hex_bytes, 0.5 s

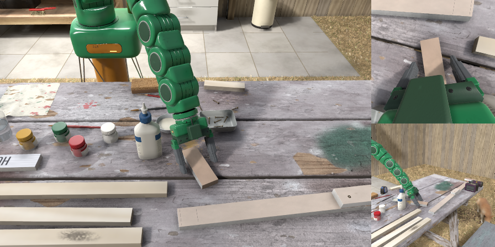R 32 616 513, 25 81 -52, -91 1 -42, 84. Camera 638, 0 67 74, 100 1 0

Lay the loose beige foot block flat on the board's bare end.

8018007FF800800800980
